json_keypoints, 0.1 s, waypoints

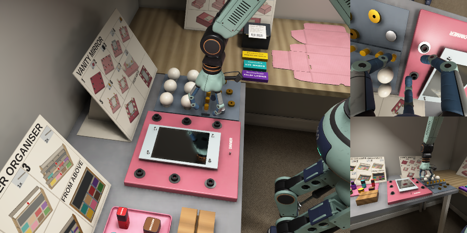R 438 -50 79, 1 0 -100, 30 96 0, 66, tips 0 -48 147, 33 19 147, -32 19 147. Base. Camera 407 822 841, 12 -72 -68, -99 -17 1
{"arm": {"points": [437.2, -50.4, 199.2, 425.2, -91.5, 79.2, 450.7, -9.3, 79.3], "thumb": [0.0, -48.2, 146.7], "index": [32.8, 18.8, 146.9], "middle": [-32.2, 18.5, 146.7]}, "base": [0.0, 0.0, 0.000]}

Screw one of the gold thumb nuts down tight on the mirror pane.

{"arm": {"points": [416.9, -76.4, 195.8, 408.5, -108.4, 76.0, 425.1, -45.5, 75.7], "thumb": [0.0, -36.2, 146.7], "index": [22.3, 12.8, 146.9], "middle": [-22.1, 13.0, 146.7]}, "base": [0.1, 0.0, 0.000]}
